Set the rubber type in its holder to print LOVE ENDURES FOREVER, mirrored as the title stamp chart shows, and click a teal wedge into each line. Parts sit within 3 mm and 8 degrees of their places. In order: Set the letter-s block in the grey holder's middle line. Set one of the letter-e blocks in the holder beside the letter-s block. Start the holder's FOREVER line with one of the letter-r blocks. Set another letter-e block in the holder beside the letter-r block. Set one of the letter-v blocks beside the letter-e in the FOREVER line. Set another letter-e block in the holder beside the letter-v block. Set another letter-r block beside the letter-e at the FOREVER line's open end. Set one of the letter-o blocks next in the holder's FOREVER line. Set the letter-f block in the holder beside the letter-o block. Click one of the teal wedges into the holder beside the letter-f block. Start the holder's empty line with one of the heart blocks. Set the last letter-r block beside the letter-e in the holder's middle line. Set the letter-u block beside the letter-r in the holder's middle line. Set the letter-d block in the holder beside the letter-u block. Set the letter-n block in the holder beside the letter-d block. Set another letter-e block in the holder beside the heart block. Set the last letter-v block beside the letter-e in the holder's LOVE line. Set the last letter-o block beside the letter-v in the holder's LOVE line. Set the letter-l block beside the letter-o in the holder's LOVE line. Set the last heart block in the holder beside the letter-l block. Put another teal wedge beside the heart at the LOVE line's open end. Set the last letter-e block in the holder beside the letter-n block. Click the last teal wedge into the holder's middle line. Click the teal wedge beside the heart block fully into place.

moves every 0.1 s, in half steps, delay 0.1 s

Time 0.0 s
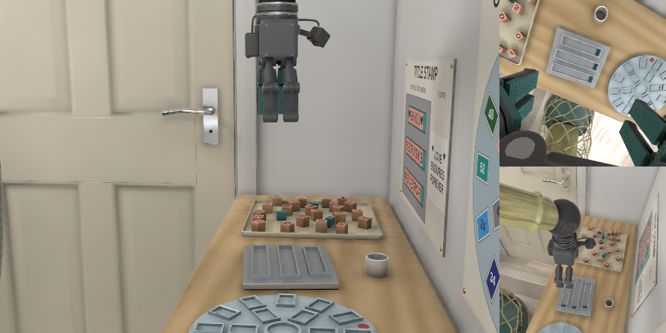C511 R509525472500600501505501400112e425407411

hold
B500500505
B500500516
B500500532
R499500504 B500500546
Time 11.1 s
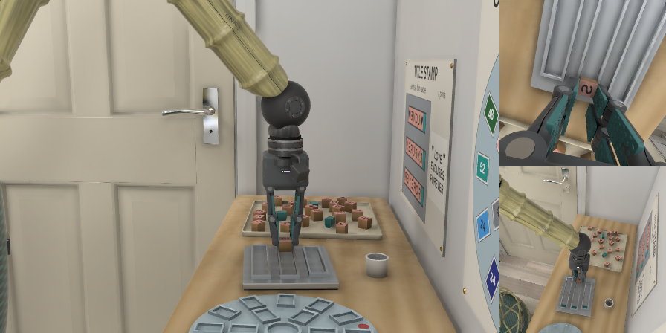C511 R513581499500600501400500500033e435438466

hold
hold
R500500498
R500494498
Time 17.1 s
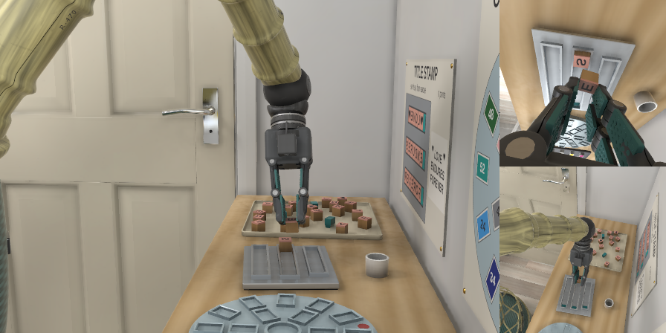C511 R514569486501590457600497494021e471446423

R493506491495486507500
hold
hold
hold
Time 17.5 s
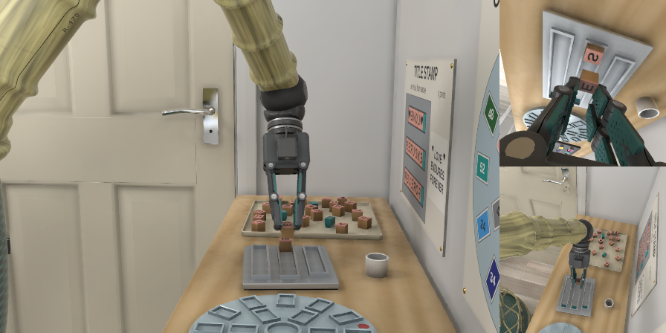C511 R513570485500589455600500500021e472447423

R498512500498500502500
R496524499
R496528499500500502500
R498524502
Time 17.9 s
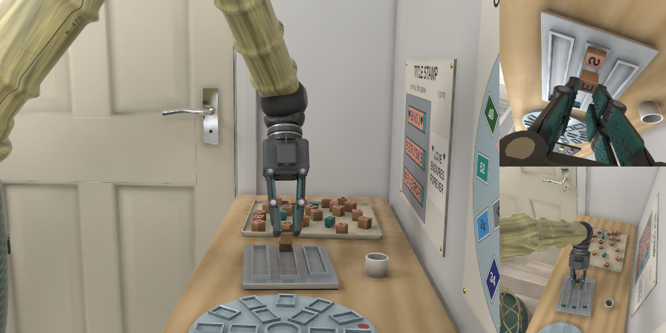C511 R513574485499589454600501500021e473448425

R499520506
R500518510
R499514508
R499510504
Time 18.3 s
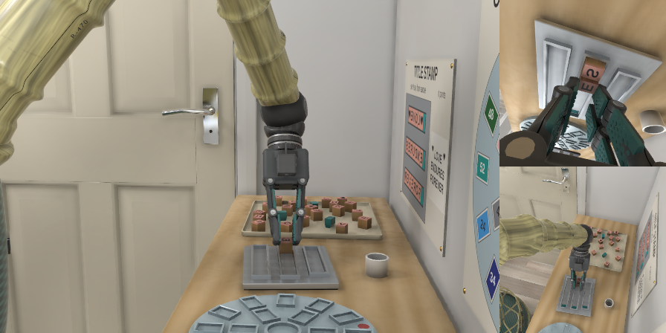C511 R513578486499589454600501500021e475450428

R498504500
hold
hold
R500502500500500500515
R500502500500500500508
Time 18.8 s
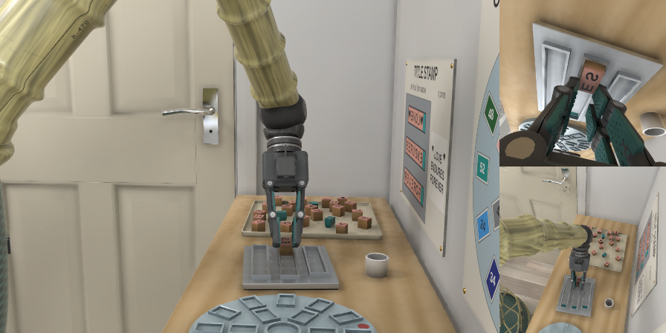C511 R513578486500589455600500500021e475450428

hold
hold
R498494500
R500484500
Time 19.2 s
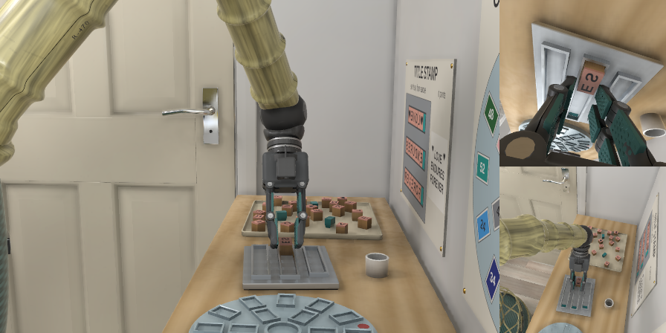C511 R513578486500589455600501500029e475450428

R501472504e494494487
R503460509502502500500
R509460522504506499500
R517468541507512495500
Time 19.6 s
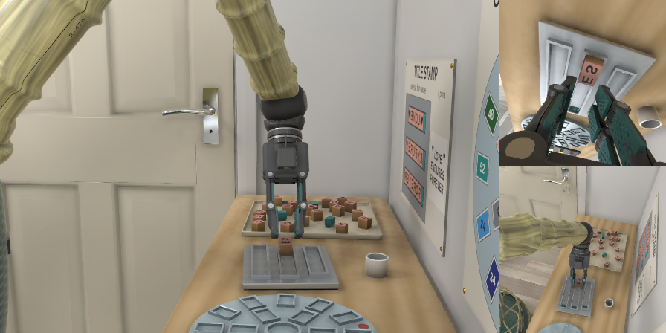C511 R514572487499590456600501499029e473448426

R529480568512518492500
R540494590516526489500
R549500608520530487500e520526552
R553504618524532488500
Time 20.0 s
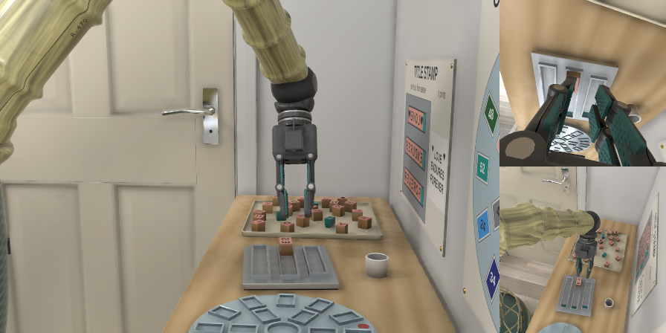C511 R520568503499594465598495483029e475451435

R555506621524536488500
R556506625526538488500
R552508624526536490500e524542561
R552514622526534492500
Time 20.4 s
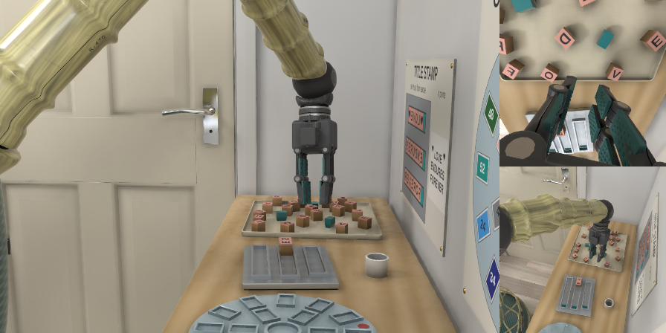C511 R532569530499598482590493457029e479460449

R549522608523532496500
R540526590519526497500
R529526568515520496500
R519522542511514498500
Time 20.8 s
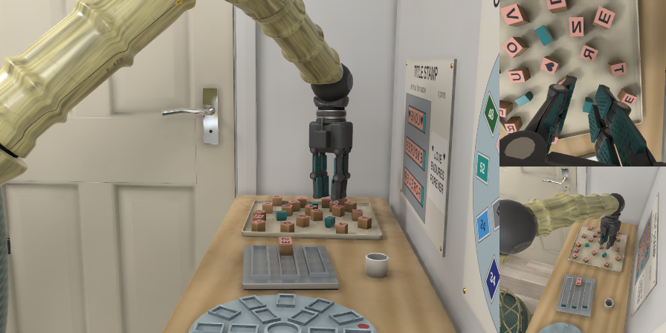C511 R541574551499600496578498438029e484470461

R511512522509508497500
R505504509
hold
hold
